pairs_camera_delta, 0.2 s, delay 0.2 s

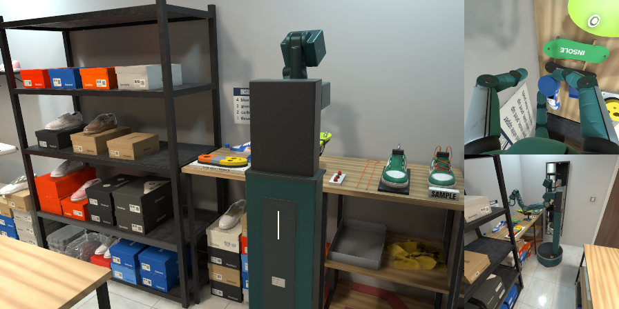R 374 -237 1828, 16 78 60, -84 43 -34, 46, tips 0 -36 152, 26 15 154, -24 14 153. Base. Camera 559, -3 -96 -27

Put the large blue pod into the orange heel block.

position x=-102 y=+17 z=+9 rotation rx=+3.3 ry=-9.8 rz=-4.5 grip=-15 thumb thumb_x=+0 thumb_y=+0 thumb_z=+0 index index_x=-6 index_y=-3 index_z=-2 middle middle_x=+5 middle_y=-3 middle_z=-1 | base forward=+0 left=+0 turn_left=+0.0
